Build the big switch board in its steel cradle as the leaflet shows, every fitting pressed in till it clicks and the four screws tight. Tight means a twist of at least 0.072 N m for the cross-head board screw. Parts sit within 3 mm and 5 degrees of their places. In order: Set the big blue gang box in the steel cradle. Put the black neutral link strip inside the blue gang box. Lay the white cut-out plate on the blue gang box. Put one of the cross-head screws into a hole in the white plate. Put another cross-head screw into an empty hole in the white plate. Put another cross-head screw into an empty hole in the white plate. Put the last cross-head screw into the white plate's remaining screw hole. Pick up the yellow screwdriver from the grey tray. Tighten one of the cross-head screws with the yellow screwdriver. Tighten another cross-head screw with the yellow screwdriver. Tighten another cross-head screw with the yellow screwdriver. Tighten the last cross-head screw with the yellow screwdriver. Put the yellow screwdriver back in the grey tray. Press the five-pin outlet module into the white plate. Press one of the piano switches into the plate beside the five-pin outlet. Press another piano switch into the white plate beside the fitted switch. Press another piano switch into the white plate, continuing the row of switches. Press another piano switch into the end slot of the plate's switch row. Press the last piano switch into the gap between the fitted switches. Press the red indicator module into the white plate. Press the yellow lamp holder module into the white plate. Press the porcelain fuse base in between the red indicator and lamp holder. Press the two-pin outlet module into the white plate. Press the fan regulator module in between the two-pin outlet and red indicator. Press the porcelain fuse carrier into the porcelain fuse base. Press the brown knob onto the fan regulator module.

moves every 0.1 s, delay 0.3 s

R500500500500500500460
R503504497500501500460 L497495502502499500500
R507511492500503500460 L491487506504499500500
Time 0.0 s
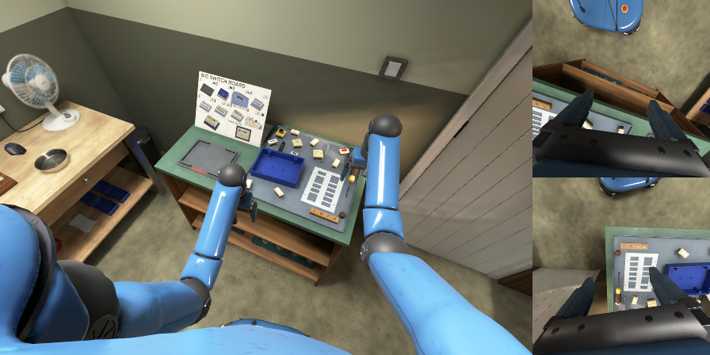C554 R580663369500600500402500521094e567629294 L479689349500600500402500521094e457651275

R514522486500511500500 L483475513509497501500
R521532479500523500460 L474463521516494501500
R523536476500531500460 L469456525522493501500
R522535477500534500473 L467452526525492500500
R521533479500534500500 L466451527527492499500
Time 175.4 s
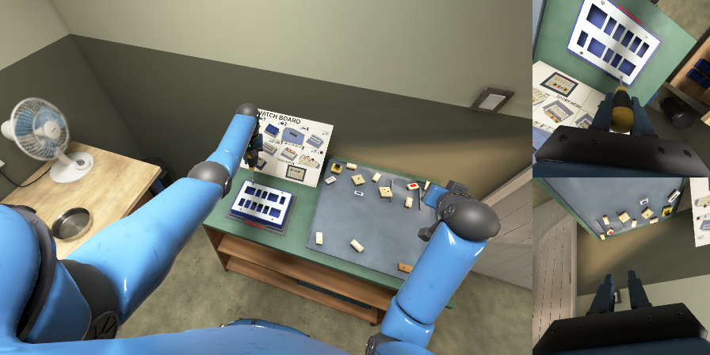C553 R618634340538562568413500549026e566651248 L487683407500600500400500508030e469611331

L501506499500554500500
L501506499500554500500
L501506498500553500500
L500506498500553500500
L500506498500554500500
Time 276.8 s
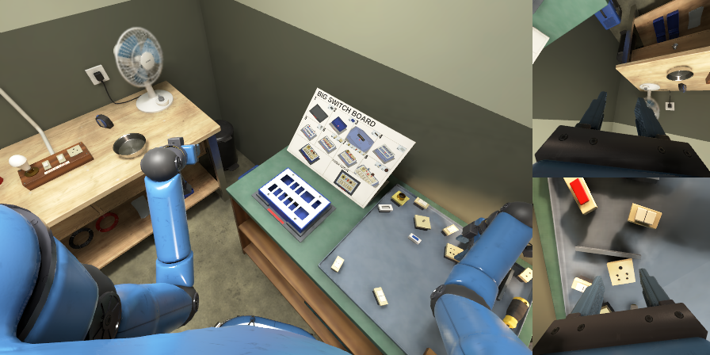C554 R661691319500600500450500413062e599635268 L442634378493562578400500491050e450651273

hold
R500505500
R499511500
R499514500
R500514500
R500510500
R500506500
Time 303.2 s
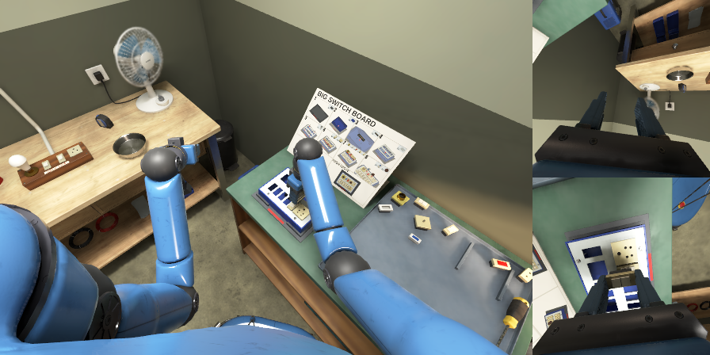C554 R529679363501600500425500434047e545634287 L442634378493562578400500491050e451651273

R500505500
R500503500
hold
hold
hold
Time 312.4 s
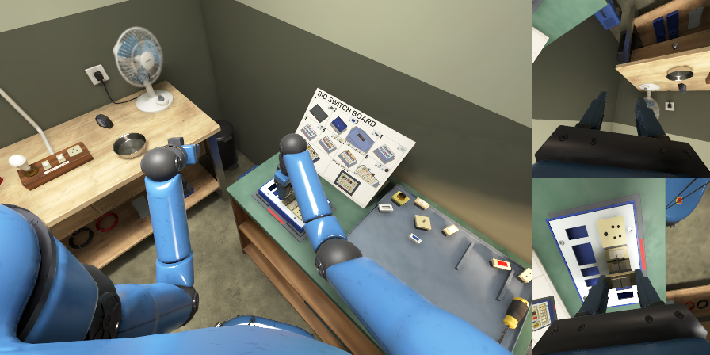C554 R520680368500600499426500433047e542630290 L442634378493562578400500491050e451651273

R501506500
hold
R500501500
hold
hold
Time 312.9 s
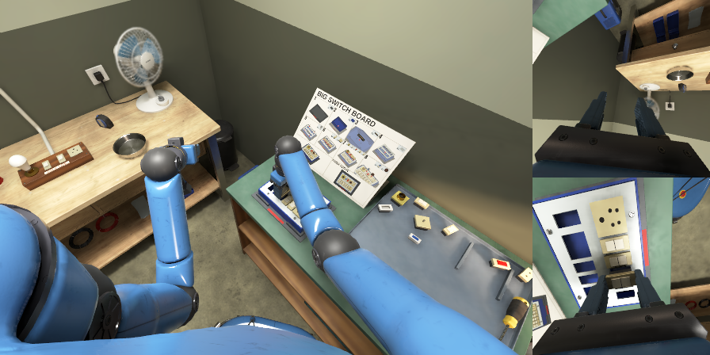C553 R518685372500600500426500433047e540626294 L442634378493562578400500491050e450651274

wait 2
R500503500
R500507499
R500509499
R500510500
R500512500
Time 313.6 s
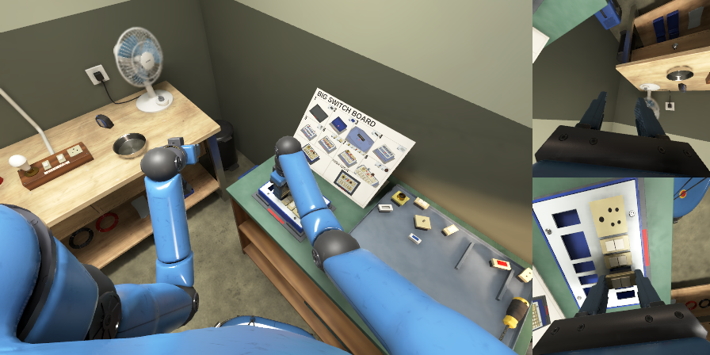C554 R518686371500600500426500433047e540626294 L442634378493562578400500491050e450651273

R500512500
R500512499
R500515499
hold
R500515499
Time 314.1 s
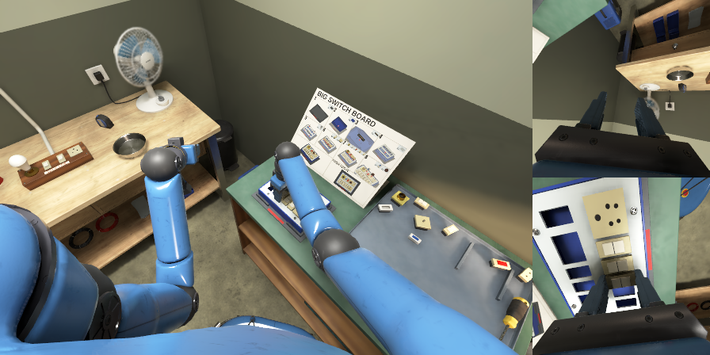C553 R518691372500600500426500433047e540626295 L442634378493562578400500491050e450651274

hold
hold
R500507499
R500501499500500500510
R500500499500500500509
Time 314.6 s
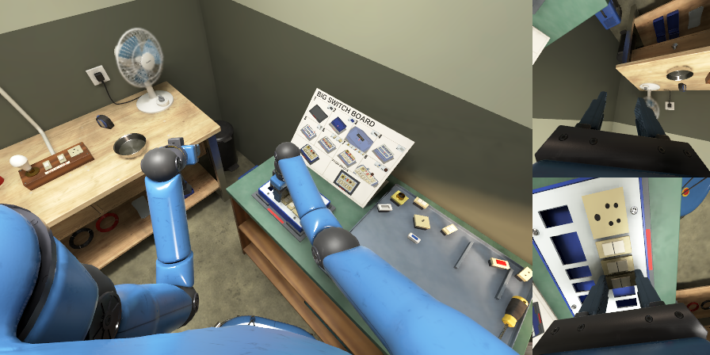C553 R518692373500600501426500433047e540625297 L442634379493562578400500491050e450651275

hold
hold
hold
hold
hold
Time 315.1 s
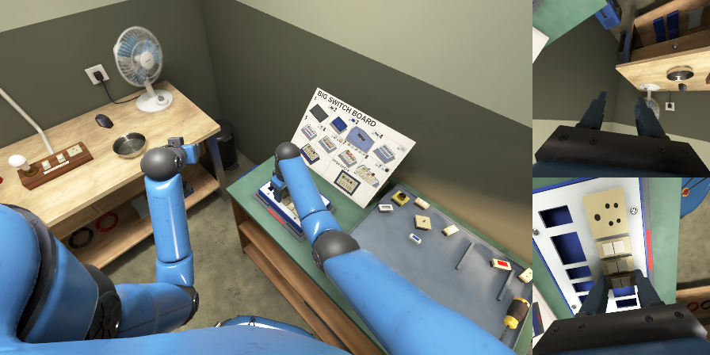C554 R518691371500600501426500433047e540627294 L442634378493562578400500491050e450651273

hold
hold
hold
R501488500
R506477500500502500506
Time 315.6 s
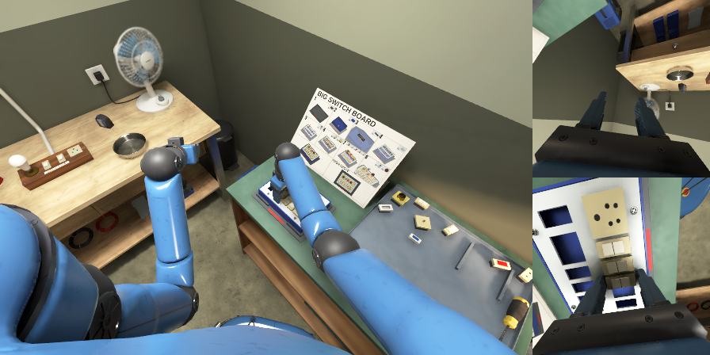C554 R518692371500600500426500433056e540627294 L442634378493562578400500491050e450651273

R527476500503508500500
R550481500506515499500
R563489500508521500500
R566497501510524500500
R566500501510524501500
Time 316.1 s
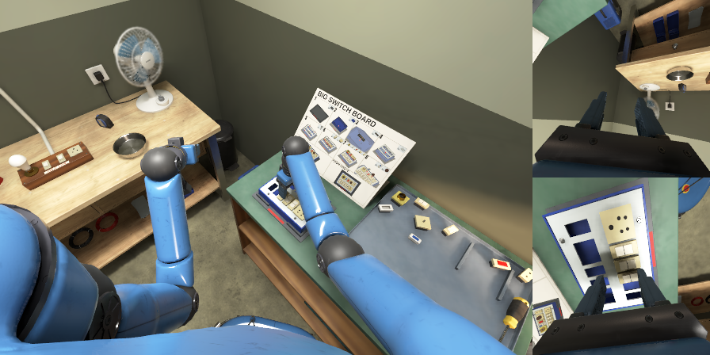C554 R527683371500600504420503440062e543629292 L442634378493562578400500491050e451651273

R563500501509523501500
R553500501508518501500
R542500500506513501500
R529500500503508501500
R517499500502504500500
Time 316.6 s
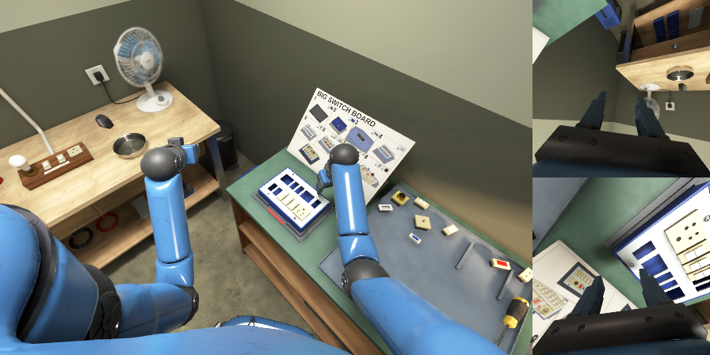C554 R561681372504598521402508480062e557638282 L442634378493562578400500491050e450651274

R508499500
hold
hold
hold
L500501500
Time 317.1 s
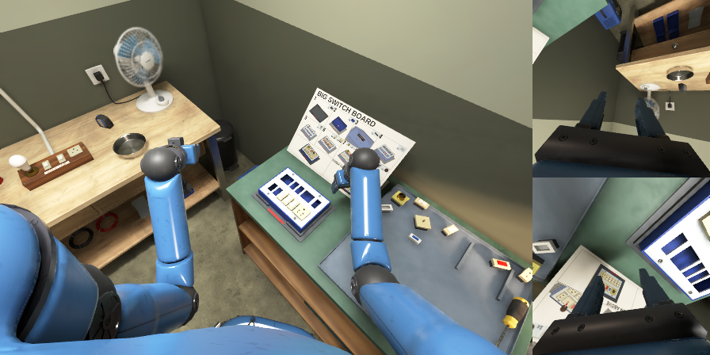C554 R573681372505597525401508491062e562640279 L442634378493562578400500491050e450651273

Re500504501 L500504500e500505500
Re500508502 L500508500e500509501
R500499500e500510503 L500510500e500511501
Re501511503 L500512500e500513500
Re501513504 L500515499e500516500
Re501514505 L500517499e500518500
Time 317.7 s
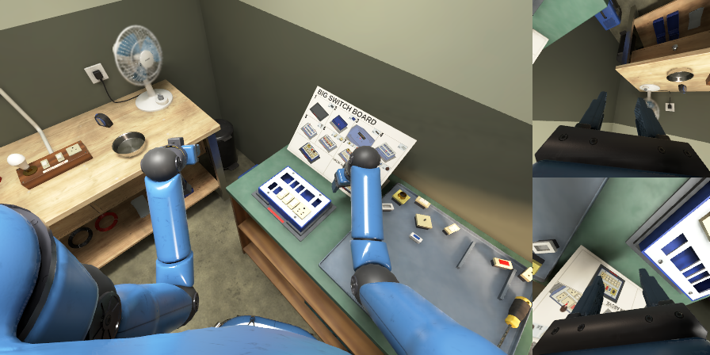C553 R573678372505597525401508490062e562639280 L442634378493562578400500491050e450651273

Re501515506 L500518500e500519501
R500499500e501516506 L500519500e500520501
Re501516507 L500519500e500520501
Re501515507 L500520500e500520500
Re501515507 L500520500e500520500
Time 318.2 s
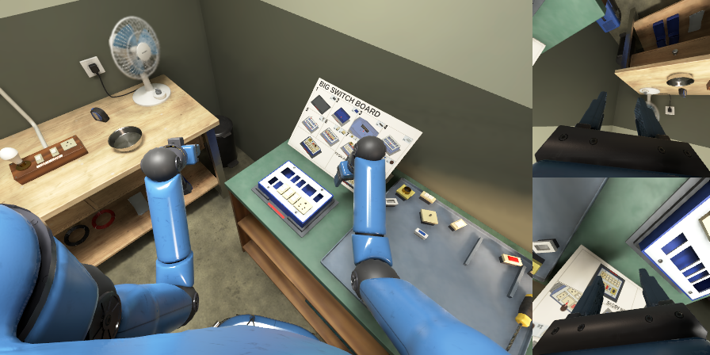C554 R573669372505597525401508490062e562637282 L442634378493562578400500491050e450650273

Re501515507 L500519499e500520500
Re501514507 L500517500e500519501
R500500500e501512507 L500516500e500517501
Re501510506 L500514500e500515500
Re501508505 L500512500e500512500
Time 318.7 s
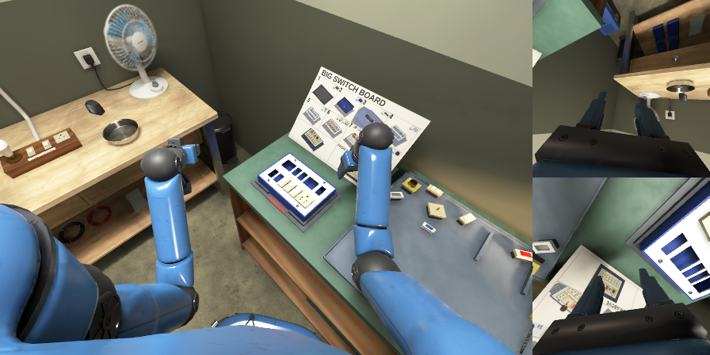C554 R573657372505597525401508490062e563635285 L442634378493562578400500491050e450650273

Re500506504 L500509499e500509500
L500506499e500506499
L500503500e500503500
hold
hold
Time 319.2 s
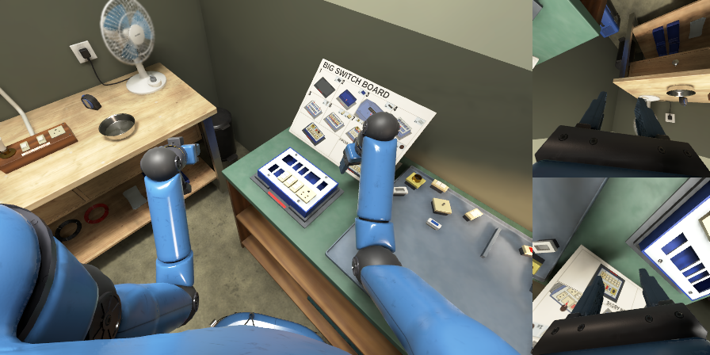C554 R573651372505597525401508490062e563633288 L442634378493562578400500491050e450651274

R501501499
R509501494501501500500
R520500487502503501500
R534500477505508501500 L500500499
R547500470506514501500
R555500471503518503500
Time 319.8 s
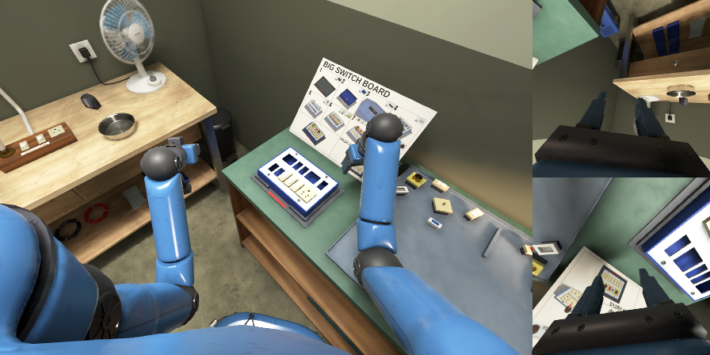C554 R576650370506596526401508492062e564634287 L442634378493562578400500491050e451651274

R559500477500520504500
R562500487498521504500
R563501496497522504500
R563501505495523505500
R560500512493523505500
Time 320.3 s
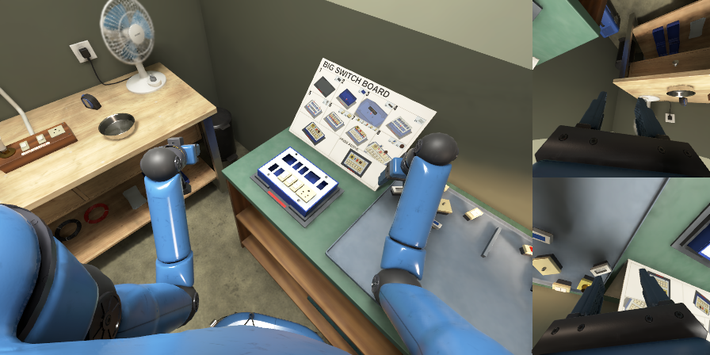C553 R604650357509595529403503522062e573639278 L442634378493562578400500491050e450651274

R554499516492520505500
R548500518492517505500
R542502517494515503500
R538505516497512501500
R535509516499510500500
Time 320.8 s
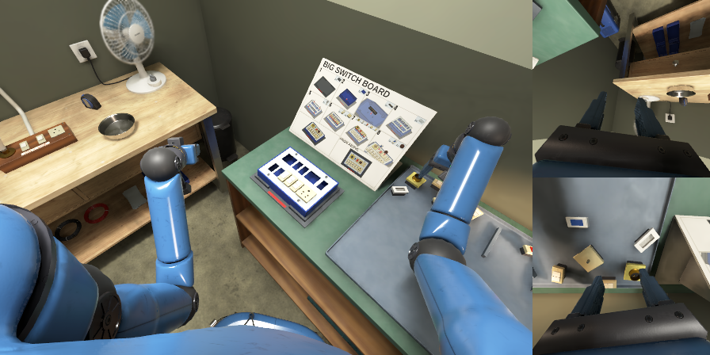C554 R636651361508599513420498559062e591625289 L442634378493562578400500491050e450651273

R523514511500507500500
R510519505500503500500
R503517502
R500510501
R499505501
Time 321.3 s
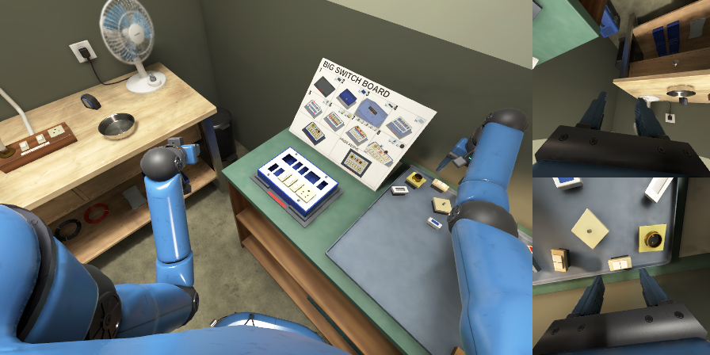C554 R654657368506600507433499574062e604603299 L442634378493562578400500491050e450651273

hold
R500501500
hold
hold
hold
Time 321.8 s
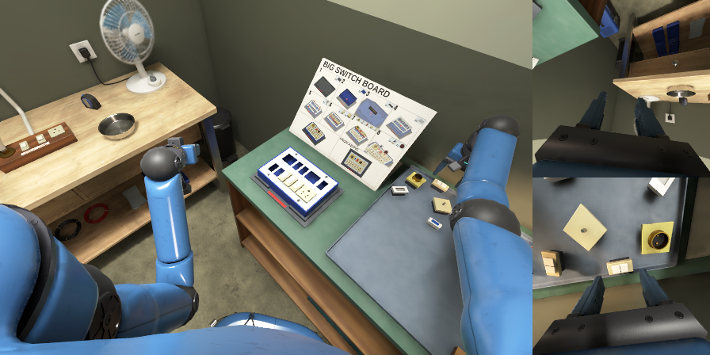C554 R654661369507600507433500574062e604602299 L442634378493562578400500491050e450651274

hold
R499505500
R499510500500500499500
R499513500
R499513499
R500510500
R500506500
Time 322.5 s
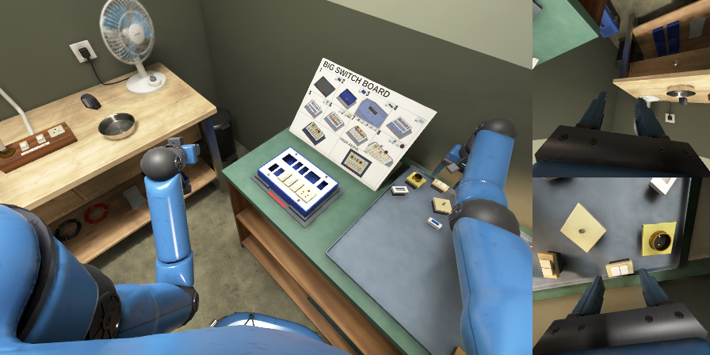C554 R654663369508599507433500574062e604603299 L442634378493562578400500491050e450651274

hold
hold
R500500500500500500460
R500500500500500500460
R500499500500500500460
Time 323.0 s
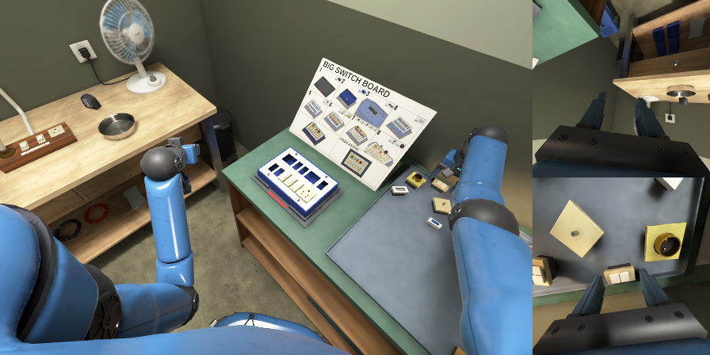C554 R654668369508599507433500574062e604603299 L442634378493562578400500491050e450651273

hold
R500500499500500500460
R500500499500500500490
R500500499500500500490
R500500500500500500490
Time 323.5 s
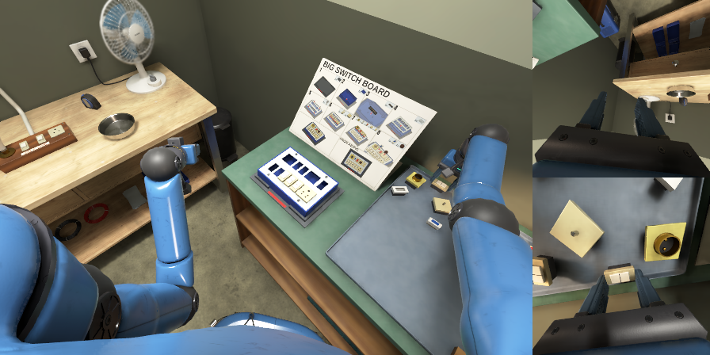C554 R654668369508599507433500574047e604602299 L442634378493562578400500491050e450651273

hold
hold
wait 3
R500488500
R499474499
R492459497500497500500
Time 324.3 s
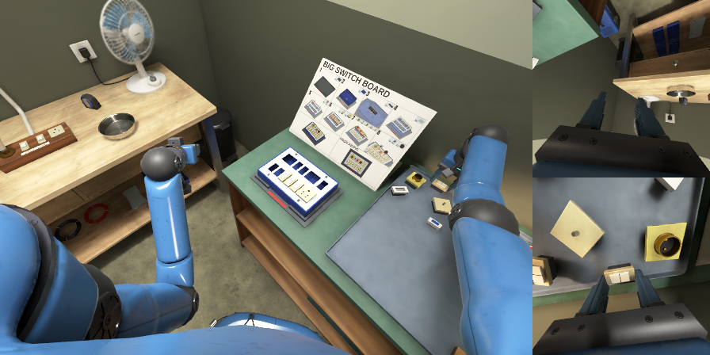C554 R654668369508599507433500574047e604602299 L442634378493562578400500491050e450651273

R484451493500495500500
R476464490502493499500
R469484488504491497500
R466495487505491496500
R461497485507490495500
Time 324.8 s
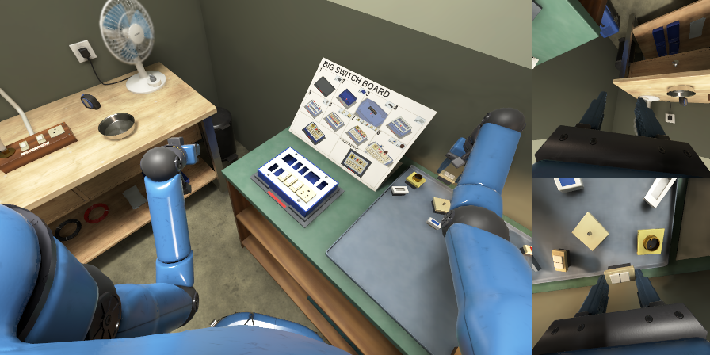C554 R651652367508599508430500571047e602608297 L442634378493562578400500491050e450651273

R452498483509486493500
R444499483509483493500
R438499486507481494500
R434500490505480495500
R433501497503479497500
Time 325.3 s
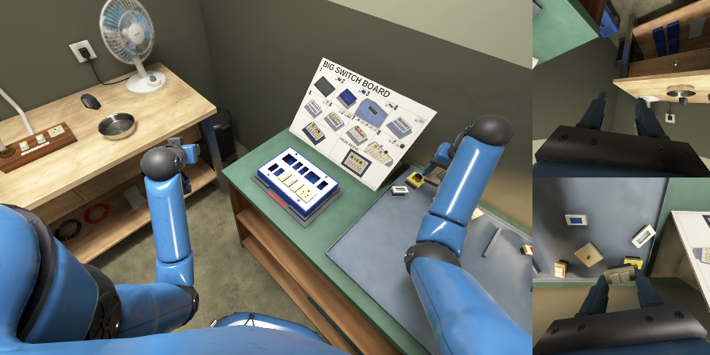C554 R630647359515596523417500556047e587630285 L441634378493562578400500491050e450651273

R432501504501478498500
R432500510500477498500
R433500515499477499500
R434500520499477499500
R434501523498477499500
